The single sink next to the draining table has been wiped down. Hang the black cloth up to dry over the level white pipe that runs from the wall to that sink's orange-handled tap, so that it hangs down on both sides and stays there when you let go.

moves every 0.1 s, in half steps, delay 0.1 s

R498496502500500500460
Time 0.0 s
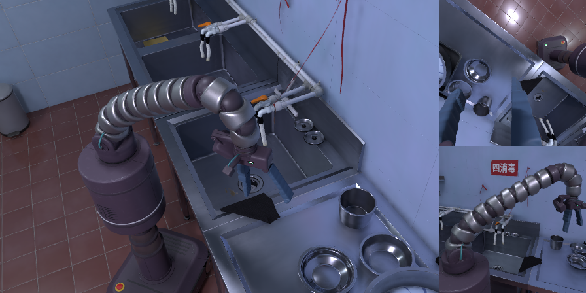C543 R493752467501600500409501541116e449679504

R499502504500502500460
R502512512500504500460
R503526526500508500460e495490507
R507542539500514500478e494488515
R509556553502520500500e501496522
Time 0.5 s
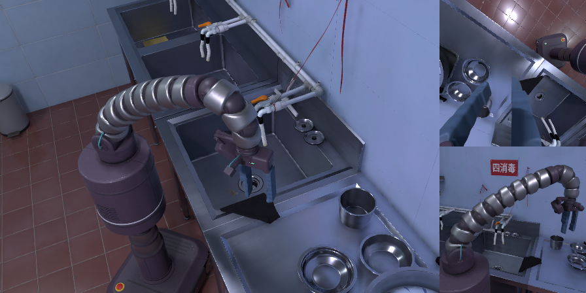C543 R494757471500600500411500545055e448678505

R516568564502524500500e508506527
R517576568502526502500
R515578573502526502500
R515574571502526500500
R517574568502526500500
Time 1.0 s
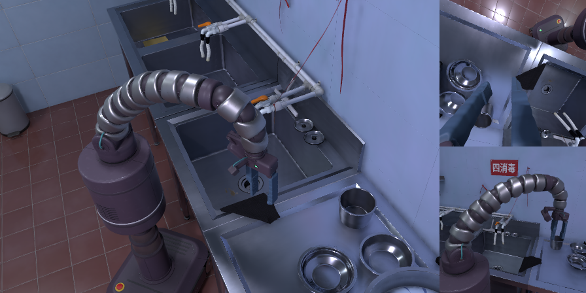C543 R498777488498600502424497565055e451680512

R517576570502526500500
R517576568502526500500
R515576571502526500500
R517576568502526500500
R517578570502526500500
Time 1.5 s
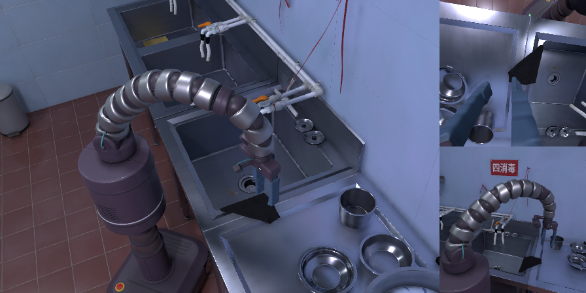C543 R504799507497600504442495582055e458689521

R515580571502526500500
R514572565502524500500
R513562555502520498500
R511544541502514498500
R503526526502510498500
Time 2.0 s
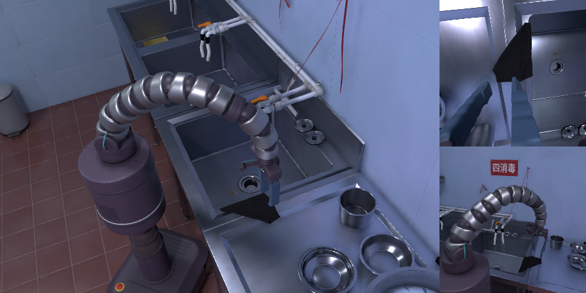C543 R508819524496600506461493592055e467701530

R502512514502506498500
hold
hold
R498498500
hold
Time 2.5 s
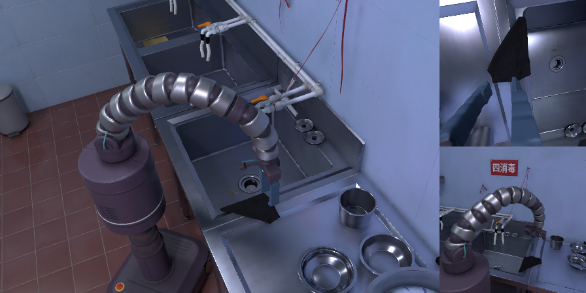C543 R509822526497600507465493593055e468704531

hold
R496496501
hold
hold
hold
R498506500
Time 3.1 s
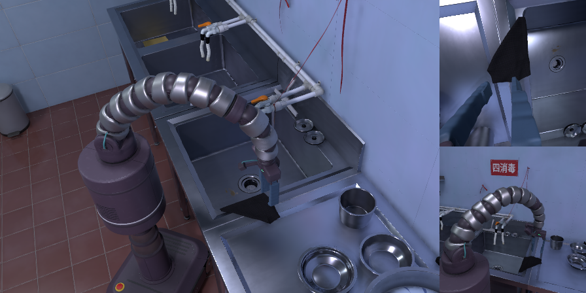C543 R509822526497600507465493593055e468704531

R499520504
R497542508
R498562512
R498562512
R499546508
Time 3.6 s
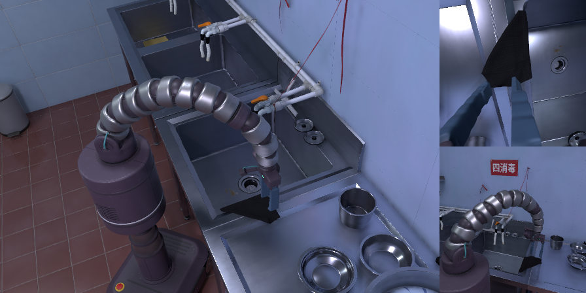C543 R509833528496600507465492593055e471710532

R499522504
R498506502
R498500500
R498502500
R498504500
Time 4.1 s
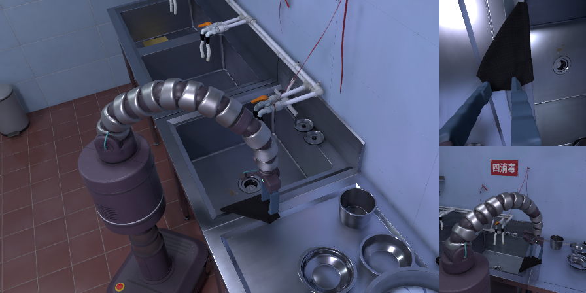C543 R509839529497600507465492593055e473716532

R498504500
R498504500
R498504500
R498504500
R498502500
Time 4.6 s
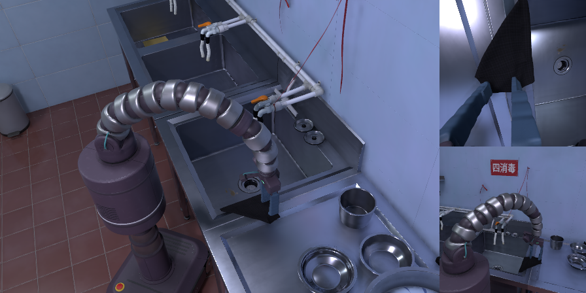C543 R509841529497600507465492593055e473717532

R498502500
R498504500
R498504500
hold
R498504500502500502500
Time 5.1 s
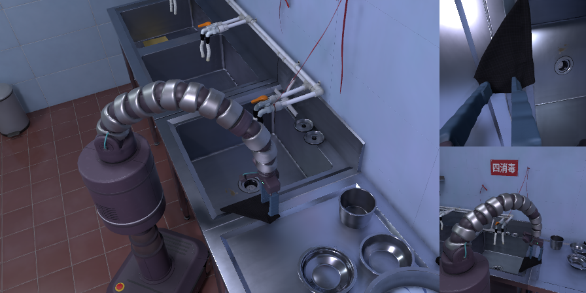C543 R509842529498600506464493593055e473718533

hold
R498502502502500502487
R498502502504500501500
R498504500506500503500
R498502500
hold
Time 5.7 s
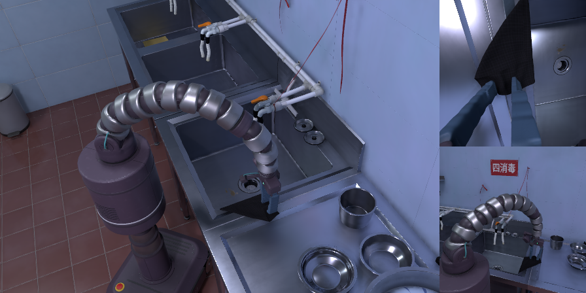C543 R509842529497600508465491593042e473719532

R496502501502500502500
hold
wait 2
R496504501502500502486
R496504501506500503500
R496502501513500504500
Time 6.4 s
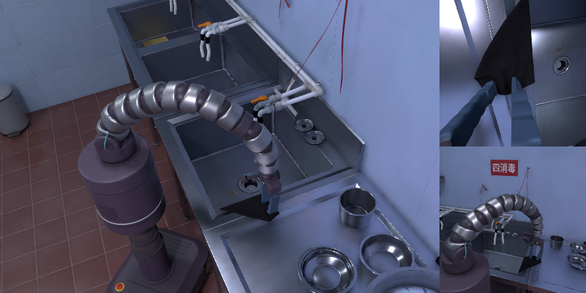C543 R509842529497600508464491593042e474719532

R496502501511500505500
hold
R496502501502500502500
hold
hold
